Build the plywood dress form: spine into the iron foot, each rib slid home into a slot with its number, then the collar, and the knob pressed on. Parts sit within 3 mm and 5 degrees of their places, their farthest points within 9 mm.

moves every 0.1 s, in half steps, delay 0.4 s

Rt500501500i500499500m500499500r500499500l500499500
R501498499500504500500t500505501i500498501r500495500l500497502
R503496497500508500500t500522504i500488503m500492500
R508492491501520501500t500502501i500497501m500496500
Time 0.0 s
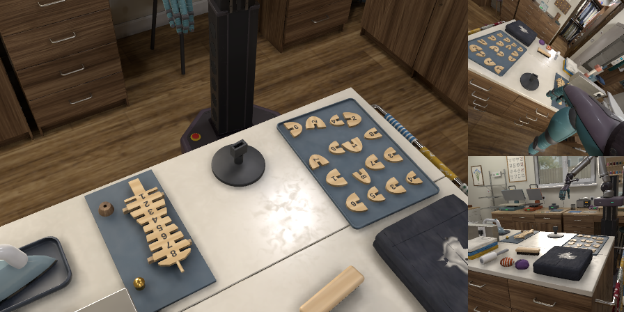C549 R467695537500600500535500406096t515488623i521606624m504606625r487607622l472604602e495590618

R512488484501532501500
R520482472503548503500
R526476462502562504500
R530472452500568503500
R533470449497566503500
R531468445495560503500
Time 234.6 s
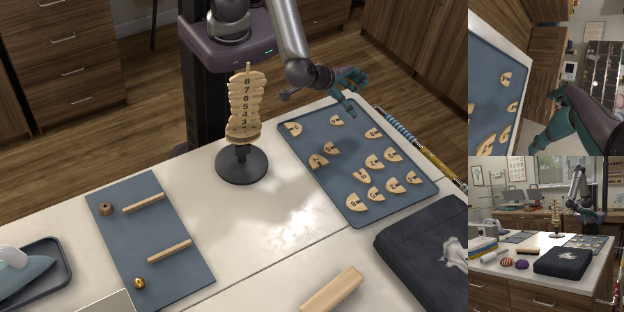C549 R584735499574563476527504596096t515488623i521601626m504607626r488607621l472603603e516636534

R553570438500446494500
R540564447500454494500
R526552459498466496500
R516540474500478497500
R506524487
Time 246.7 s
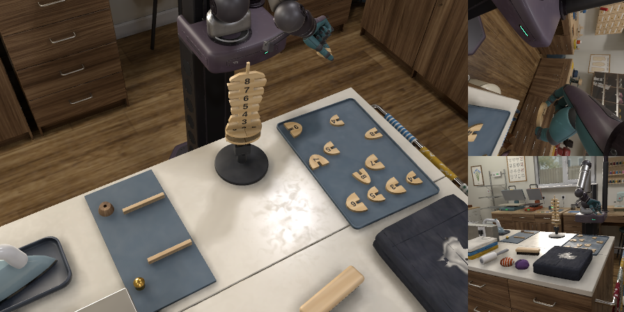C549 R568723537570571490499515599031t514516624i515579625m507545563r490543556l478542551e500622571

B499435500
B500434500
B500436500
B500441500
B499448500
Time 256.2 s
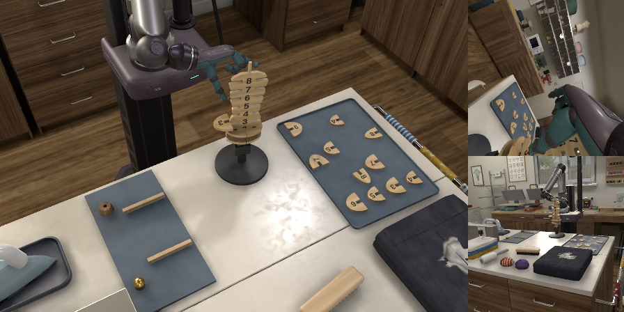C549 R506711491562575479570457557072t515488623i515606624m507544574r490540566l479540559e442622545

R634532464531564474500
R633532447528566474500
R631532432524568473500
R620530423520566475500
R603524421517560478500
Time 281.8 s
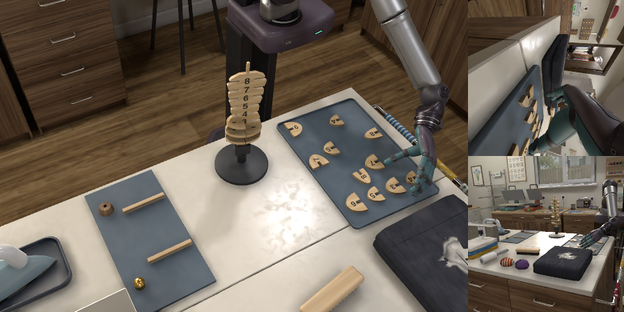C549 R612761453428559464544499410096t515488623i521606624m504606626r487607622l472605602e588668543

hold
hold
R497498500
R496498499
hold
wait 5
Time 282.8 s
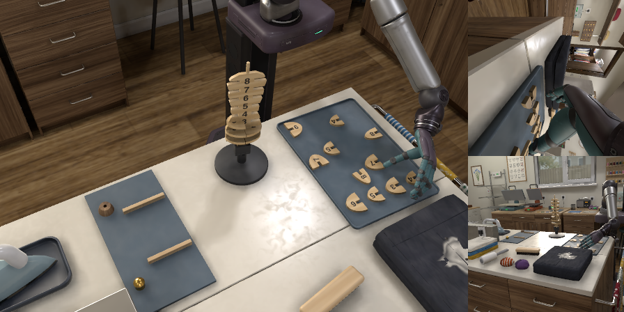C549 R612762452428559464545500411096t515488623i521606624m504606626r487607622l472605602e589670542

hold
Ri499500500m500499500
Ri498500500m500482499r500491501l500498501
Ri496500500m501455486r501461496l502480507
Ri495500500m502445462r502437470l506448499
Rm502462456r503449450l507439471
Rm502484470r501476455l504461452
Rr501496478l502488464
Rm500499493l500500486
Rr501500498l500501495
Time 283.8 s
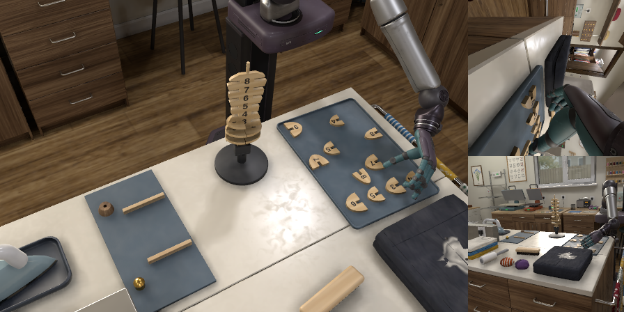C549 R612762452428559464545500411079t515488623i517606624m505559609r488563614l474578609e589670542

Rr500500498
Rr500501496
hold
hold
hold
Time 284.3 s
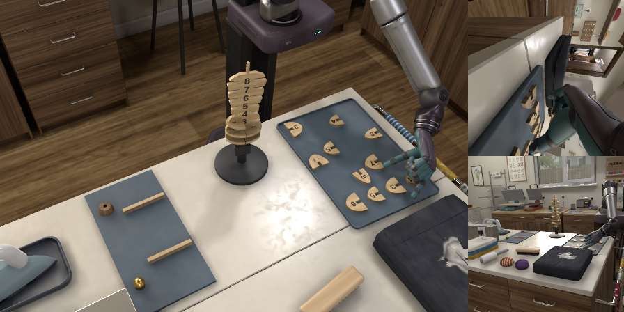C549 R612762452428559464545500411071t515488623i516604624m506544575r490539570l478538562e589670542

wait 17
Rt500504501i499498501
Rt500517501i499488501
Ri500488501
Rt500513500i500488500
Ri500496500
Ri500496500
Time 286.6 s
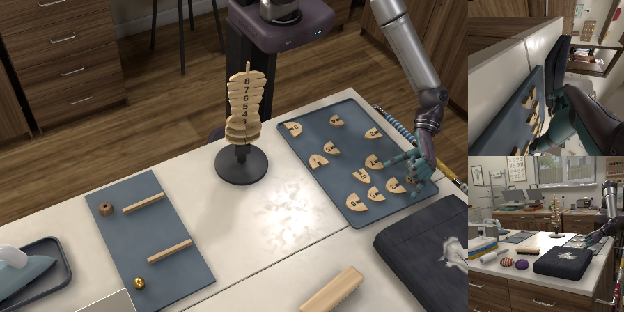C549 R612762452428559464545500411067t515491623i515602625m506544574r490540566l478539560e589670542

hold
Ri500498500
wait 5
R499502501
R499508501
R499518501500498500500
R497528500
R497530500
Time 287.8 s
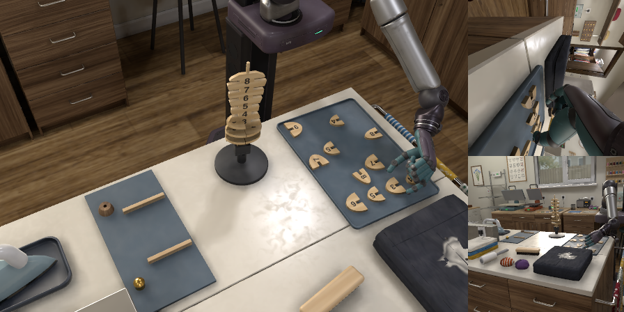C549 R612762452428559464545500411043t515507624i515586626m506544574r490540566l478539560e589670542

R499528501
R499518501
hold
hold
R496504502t501503501i500498500
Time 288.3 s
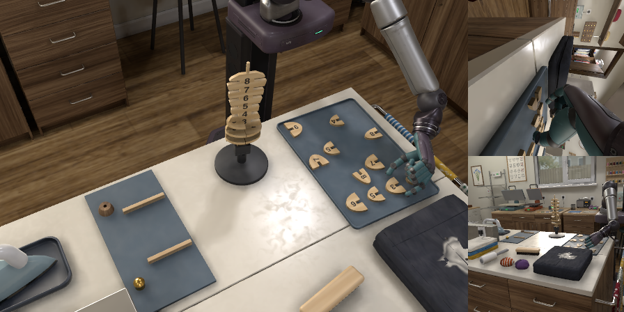C549 R612766452428559463545500411043t515507624i515586626m506544574r490540566l478539560e589672541

Rt502505501i501496500
Rt502505500
Rt502503500i501495500
Rt502503500i501495500
Rt502504500i501495500
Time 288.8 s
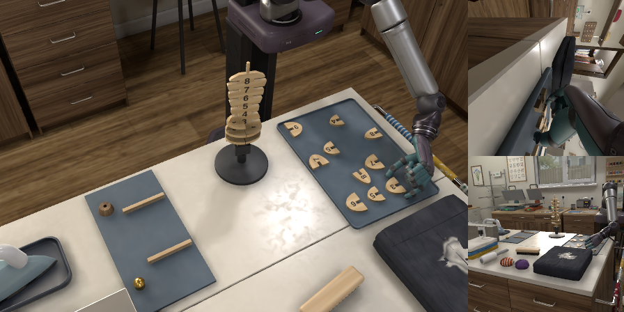C549 R612768452428559463545500411042t513508624i514586625m506544574r490540566l478539560e590674541

Ri501495500
Ri501495500
Rt502504500i501495500
Ri501495500
Rt502504500i501495500
Rt502504500i501498500
Rt502503500i501496500
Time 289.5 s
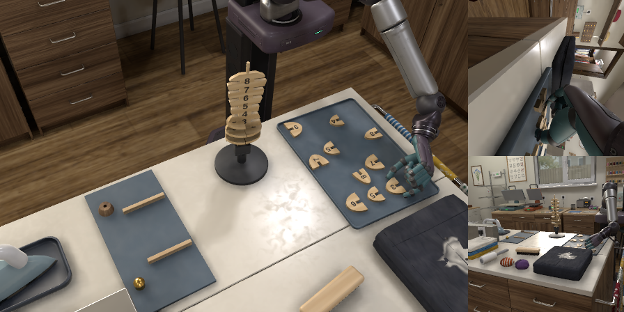C549 R612768452428559463545499411035t513513624i514581625m506544574r490540566l478539560e590674541

Rt502507499i501492499m500500498r500500498l501500498
Rt503511499i502487499m500500497r500500497
Ri502488499m500500497r500500497l501500497
Rt503512499i502487499m500500497r500500497
Rm500500497r500500497l501500497
Rm500500497r500500497
hold
Rm500500497r500501497l500500498
hold
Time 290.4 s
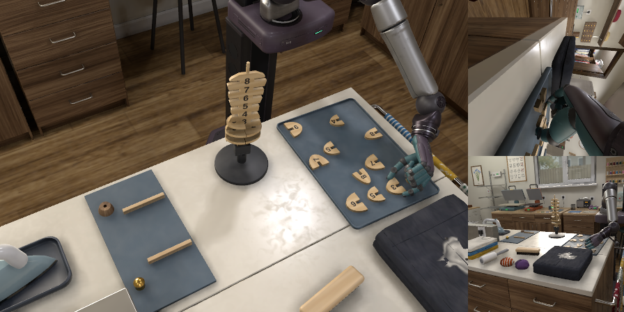C549 R612768452428559463545499411030t513516624i514578625m506544571r490540563l479539557e590674541

R497496503m500500497r500501498l500501498
R497486503
R495472506499496501500t502512498m500501498r499501498l500501499
R492458509496490502500
R487452515492478503500
R483454522488462505500m500500499r500502499l500501499
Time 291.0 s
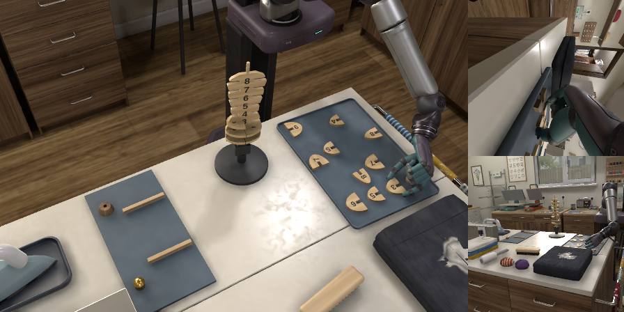C549 R612768452428559463546500411030t514516624i514578625m506544565r491541558l479540552e590673541

R476462532485446508500
R472468540484434509500
R467476546486426509500
R466482547489420509500
R466486547492416509500e410450484
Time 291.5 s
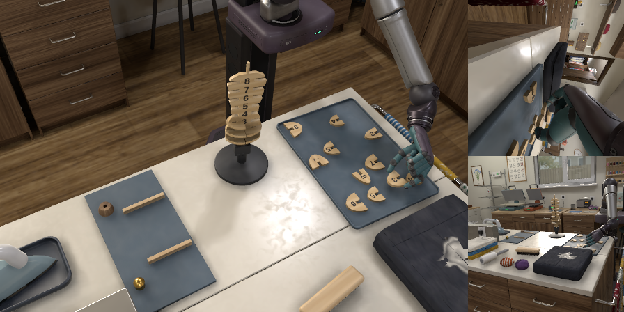C549 R611761453431556454554497416030t515516624i515578626m506545563r490542556l478541551e588666544

R469490547493414507500e392460470
R470492546495414506500e380470463
R471494544496414504500
R470494543497414506500t499512498
R468496541497414506500
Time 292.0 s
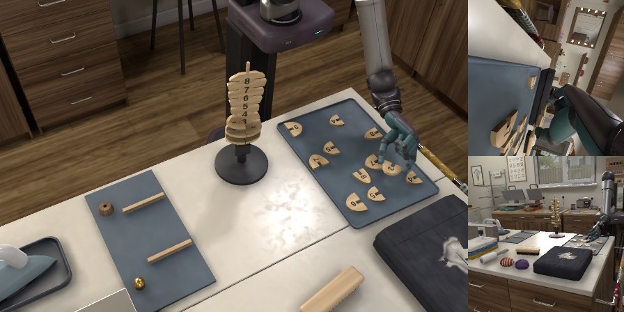C549 R606755460461546420589495455030t515516624i515578626m506545563r490543556l478542551e580653549

R467498540499414507500
R464500537500414506500
R464504535502412507500
R461506535503412508500
R459510533503412508500t502512499
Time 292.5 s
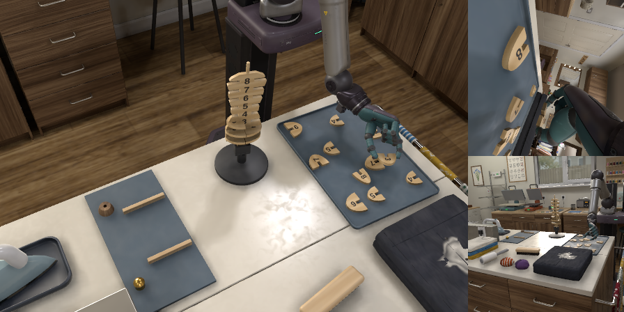C549 R603754468508543410600499508030t513516624i515578626m506545563r490543556l478542551e558649543

R456512534505414510500
R455516532505414510500
R452516532506414511500
R452520532509414511500
R451522534511416512500
